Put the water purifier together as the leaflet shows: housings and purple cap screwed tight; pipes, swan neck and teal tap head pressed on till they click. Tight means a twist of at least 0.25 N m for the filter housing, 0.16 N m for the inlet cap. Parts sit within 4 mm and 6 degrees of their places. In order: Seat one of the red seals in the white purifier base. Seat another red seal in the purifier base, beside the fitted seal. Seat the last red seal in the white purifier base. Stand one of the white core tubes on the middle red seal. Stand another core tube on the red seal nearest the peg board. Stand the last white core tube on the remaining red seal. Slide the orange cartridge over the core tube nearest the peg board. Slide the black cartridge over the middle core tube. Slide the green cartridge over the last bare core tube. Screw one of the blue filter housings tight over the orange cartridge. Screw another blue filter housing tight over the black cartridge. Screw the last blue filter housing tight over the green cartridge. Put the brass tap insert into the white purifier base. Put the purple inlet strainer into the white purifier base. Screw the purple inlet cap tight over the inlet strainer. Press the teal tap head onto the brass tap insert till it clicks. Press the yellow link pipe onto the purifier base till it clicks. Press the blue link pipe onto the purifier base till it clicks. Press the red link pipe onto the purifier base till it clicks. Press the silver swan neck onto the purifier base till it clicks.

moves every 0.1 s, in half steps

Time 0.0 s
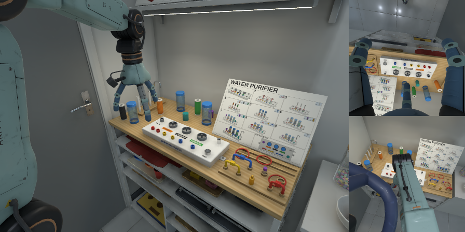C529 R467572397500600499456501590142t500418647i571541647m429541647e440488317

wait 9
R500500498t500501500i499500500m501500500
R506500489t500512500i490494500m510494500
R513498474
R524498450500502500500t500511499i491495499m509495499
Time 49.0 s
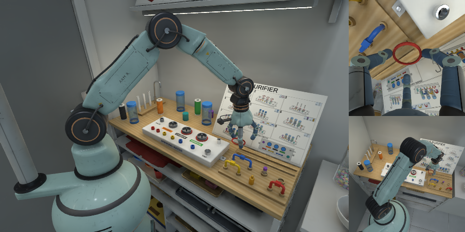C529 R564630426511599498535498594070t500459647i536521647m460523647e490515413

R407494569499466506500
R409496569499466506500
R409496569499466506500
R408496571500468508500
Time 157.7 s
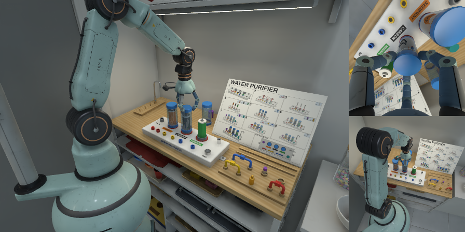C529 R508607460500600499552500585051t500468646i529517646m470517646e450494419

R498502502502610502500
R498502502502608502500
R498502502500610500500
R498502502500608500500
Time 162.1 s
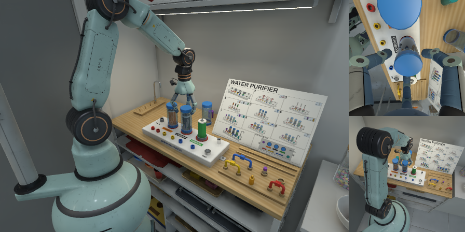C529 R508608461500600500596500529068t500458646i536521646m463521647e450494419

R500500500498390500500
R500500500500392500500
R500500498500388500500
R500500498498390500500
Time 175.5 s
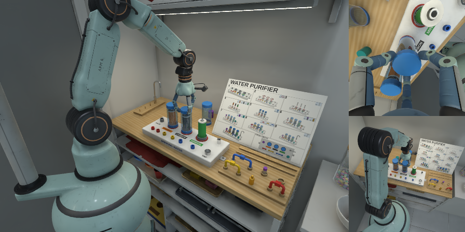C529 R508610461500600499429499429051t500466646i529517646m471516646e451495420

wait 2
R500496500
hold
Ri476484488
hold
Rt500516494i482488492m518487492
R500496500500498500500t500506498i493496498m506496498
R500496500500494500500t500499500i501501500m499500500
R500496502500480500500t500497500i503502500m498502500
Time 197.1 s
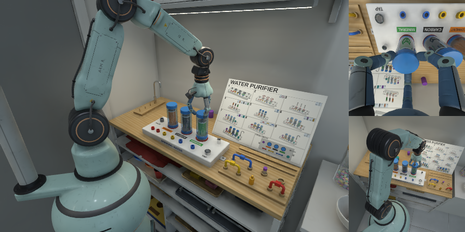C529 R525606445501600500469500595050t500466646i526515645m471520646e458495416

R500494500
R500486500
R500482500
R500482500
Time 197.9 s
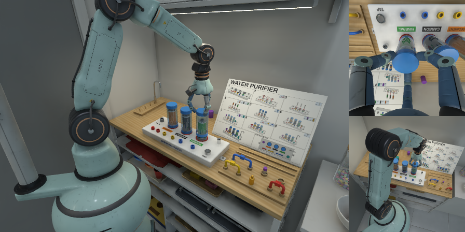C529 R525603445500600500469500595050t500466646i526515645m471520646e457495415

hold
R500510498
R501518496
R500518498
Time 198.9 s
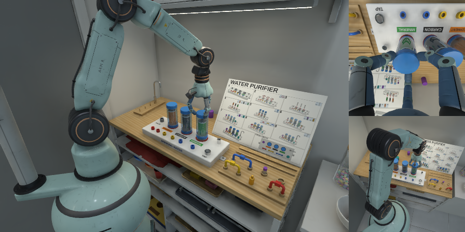C529 R525606445500600500469500595050t500467646i526515645m471521646e458495416

R500494498
R500486498
R500480498
hold
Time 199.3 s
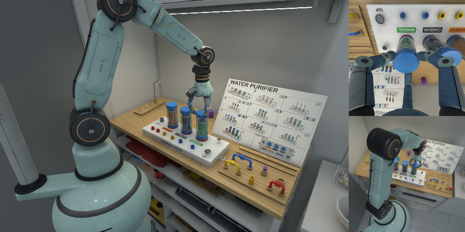C529 R525605445500600500469500595050t500467646i526515645m471521646e457495415

R500482498
hold
hold
hold
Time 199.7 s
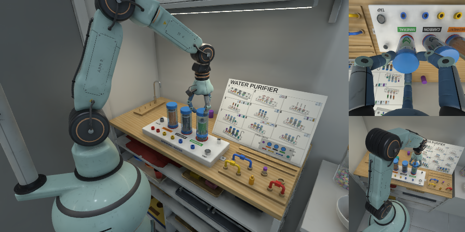C529 R525603445500600500469500595050t500466646i526515645m471521646e457495415

hold
R500506502
R500512502
R500512502
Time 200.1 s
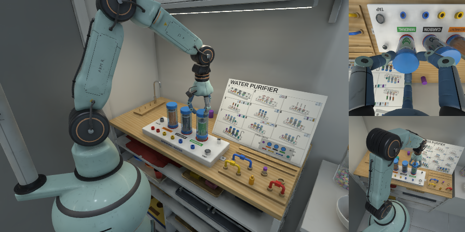C529 R525605445500600500469500595050t500466646i526515645m471521646e457495415

R500508500
R500506500
R500504500
R500504500
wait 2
Rt500511497i488493496m514490496
R502502500t500501500i499500500m501500500
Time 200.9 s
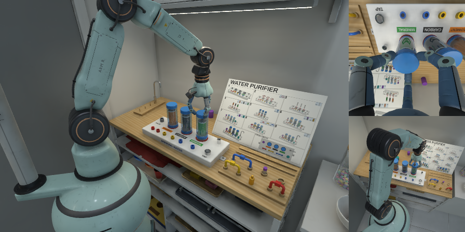C529 R525605445500600500469500595051t500466646i526515645m471521646e458495415

Rt500498500i502501500m498501500
R504504501t500496500i503502500m496502500
R504508501t500494500i507504500m494502500
R504512501t500493500i508505501m494501500
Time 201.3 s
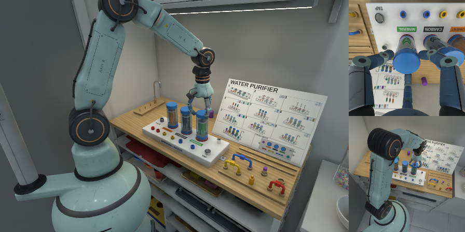C529 R526606445500600500469500595062t500461646i532518646m466523646e458496416

R502510500t500496500i508505501m497499500
R500508500i504502501
Ri501500500
Rm500499500
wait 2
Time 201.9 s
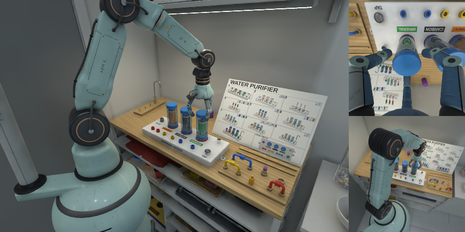C529 R526608445500600500469500595068t500458646i537521646m464521646e459496416

R500500500500502500500t500511500i490495500m509494500
R500500500500506500500t500505500i493497499m506496499
R500500500500508500500i497499500m503498500
R500500500500512500500t500499500i496498500
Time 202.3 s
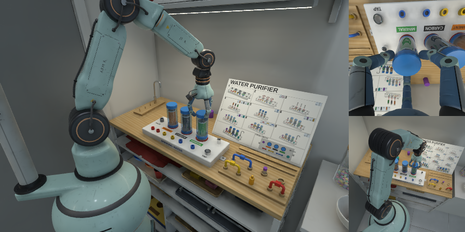C529 R526608445500600500474500596057t500463646i531518646m469518646e459496416

R500500500500530500500t500508499i491495498m509494498
R500500500500552500500t500517495i480489493m520488493
R502500500502580500500t500523492i473485487m528484487
R500500500502604500500m526485488
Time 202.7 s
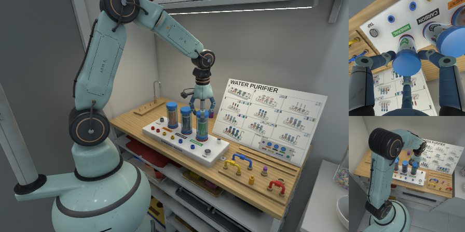C529 R526608445500600500521500598051t500467646i530516646m471517646e459496416

R500500500500612500500
R500500500502616500500t500520493i473486488
R500500500502614500500
R500500500502616500500
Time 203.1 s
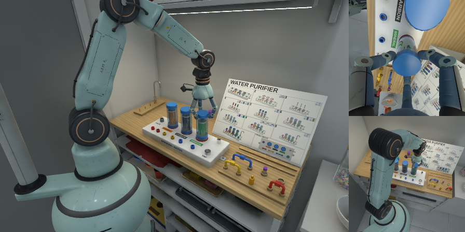C529 R526608445500600500589500546051t500467646i530516646m471517646e459496416

R500500500502614500500
R500500500502616500500
R500500500502614500500
R500500500502614500500
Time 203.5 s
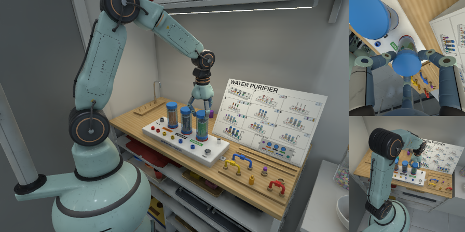C529 R526608445500600500592500461051t500467646i530516646m471517646e460496416

R500500502502614500500
R500500502502614500500
R500500500502614500500
R500500500502616500500
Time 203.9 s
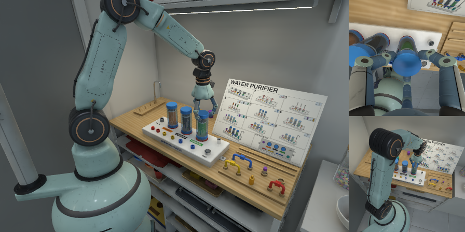C529 R526608445500600500529500404051t500467646i530516646m471518646e460496416

R500500500500616500500i472487488
R500500500500614500500
R500500500502614500500
R500500500502612500500
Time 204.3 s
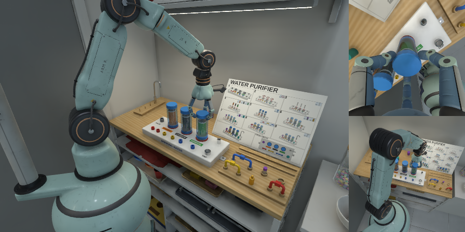C529 R526608445499600500445500416051t500467646i529516646m471517646e460497416

R500500500500590500500
R500500502500566500500
R500500502500536498500
hold
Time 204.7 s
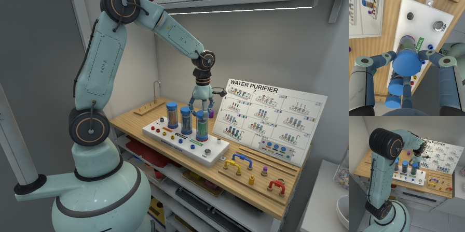C529 R526609445500600500416500445051t500467646i529516646m471517646e460496416

hold
R500500500500498500500t500515495i479490492m520488492
R500500500500494500500t500505499i492496498m507496498
R500500500500480500500t500499500i501500500m499501500
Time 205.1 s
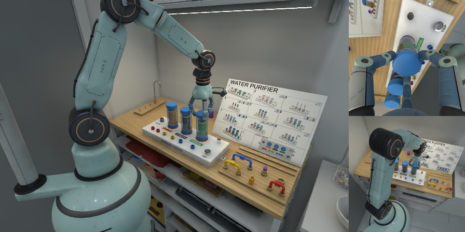C529 R526608445500600500419500442052t500466646i530517646m470518646e460496416

R500500502500460500500t500497500i503501500m498502500
R500500502500430498500t500495500i504502500m496503500
R500500500500404498500t500493500i506503500m495503500
R500500500498392500500i505503500
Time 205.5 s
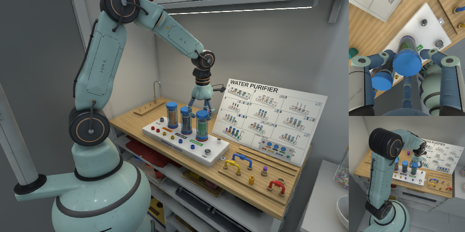C529 R526608445500600500465500406064t500460646i535519646m466520646e460496416

R500500500498390500500i503502500
R500500500500388500500m498500501
R500500500500390500500
R500500500498392500500
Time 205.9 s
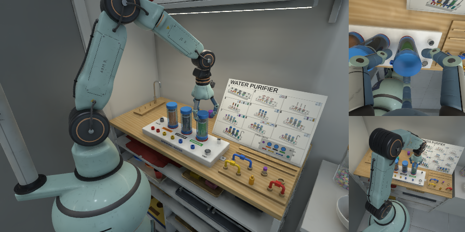C529 R526608445500600500546500411068t500458646i537521646m463521647e460496416

R500500500498392500500
R500500500500388500500
R500500498500390500500
R500500498500388500500
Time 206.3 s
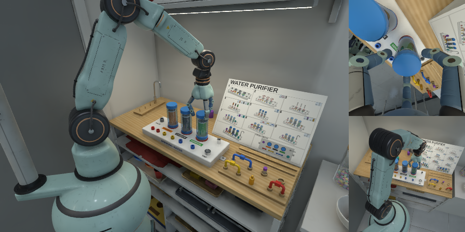C529 R526608445500600500597500477068t500458646i536521646m463521647e460496416

R500500500500390500500
R500500500498390500500
R500500500498390500500
R500500500500390500500
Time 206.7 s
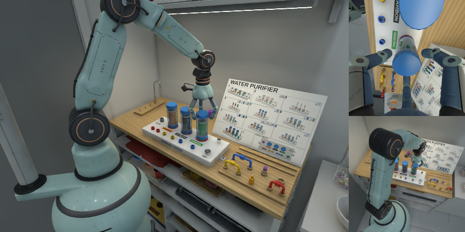C529 R526608445500600500582500557068t500458646i537521646m463521647e460496416

R500500500500390500500
R500500500500388500500
R500500500498390500500
R500500500498390498500
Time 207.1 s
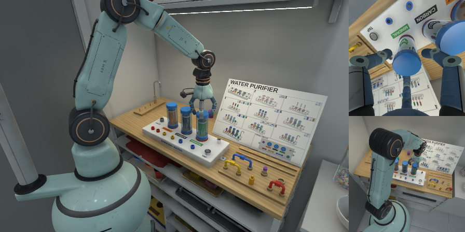C529 R526608445500600500511500599068t500458646i536521646m463521647e460496416

R500500500500390498500
R500500500500390500500
R502500500498392500500
R502500500498390500500
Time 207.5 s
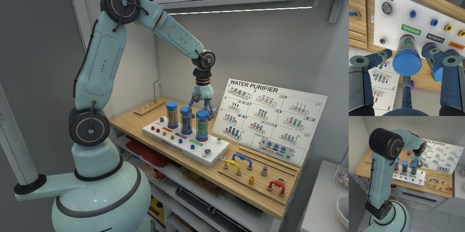C529 R526608445500600500434500575068t500458646i536521646m463521647e460496416

R500500500498388500500
R498500500500388500500
R500500500500394500500
R500500500500412498500
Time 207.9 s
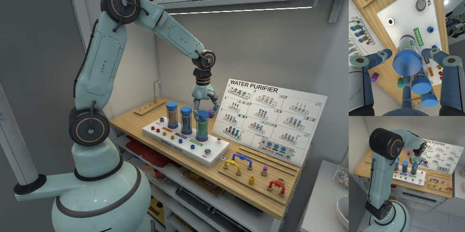C529 R526608445499600500401499512068t500458646i537521646m463521647e460497416

R500500500500434498500
R500500500500464500500
hold
hold
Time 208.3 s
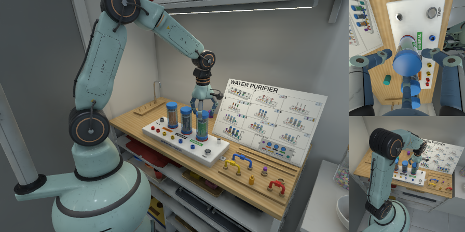C529 R526609445500600500402500480068t500458646i537521646m463521647e460497416

hold
R500500500500504500500t500511501i490495501m510495500
R500500500500506500500t500505499i493497499m507496498
R500500500500508500500t500503500i497499500m504498500
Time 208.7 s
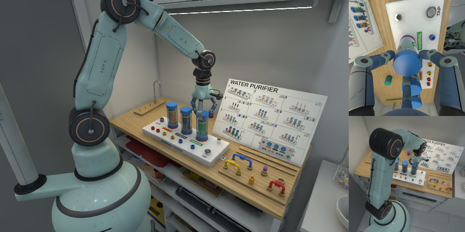C529 R526609445500600500402500483056t500464646i531518647m469518646e460497416

R500500500500512500500t500502500i499499500m502499500
R500500500500530500500t500510498i488493497m512493497
R500500500500552500500t500519494i477487491m522487491
R500500500500576500500t500523492i472484487m528483487
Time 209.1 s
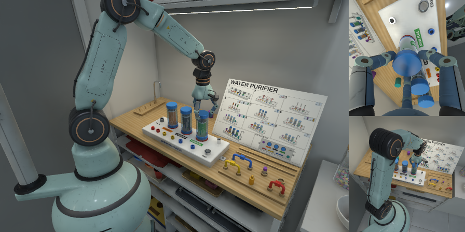C529 R526609445500600500401500513052t500467646i530516646m471518646e460497416

R500500500500598500500
R500498500500608500500t500521492m526483487
R500498500502610500500
R500500500502608500500i473486487
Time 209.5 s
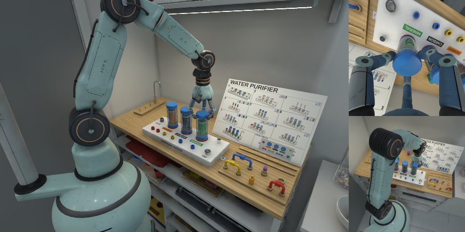C529 R526609445500600500441500581051t500467646i530516646m472518646e460496416

R500498500502608500500
R500498500502608500500
R500498500502608500500
R500498502502608502500
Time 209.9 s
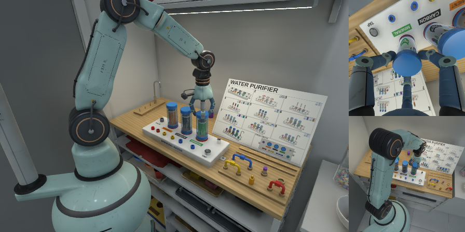C529 R526609445500600500521500598051t500467646i530516646m472518646e460496416

R500498502502610502500
R500498500502608500500i473487488m525483487
R500498502502608500500
R500498502502610500500
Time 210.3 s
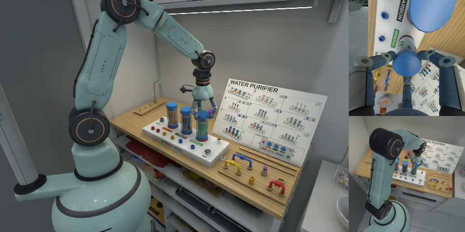C529 R526609445500600500586500551051t500467646i529517646m471517646e460497416

R500498500500610500500
R500498500500608500500
R500498500502610498500
R500498500502608498500
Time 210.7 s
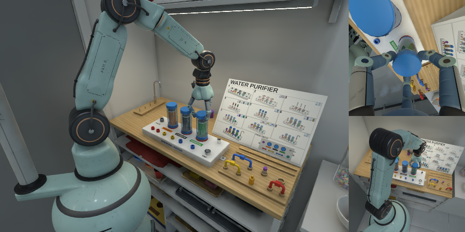C529 R526609445500600500596500471051t500467646i529517646m471517646e460497417

R500498500502610500500
R502500500502608500500
R500498500500610500500
R500498500500608500500
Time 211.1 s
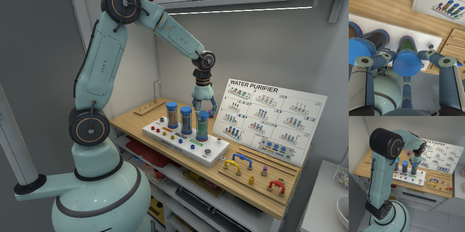C529 R526609445499600500543500410051t500467646i529517646m471517646e460497417

R500500500500610498500
R500498500500610498500
R500498500502608500500
R500500500502608500500
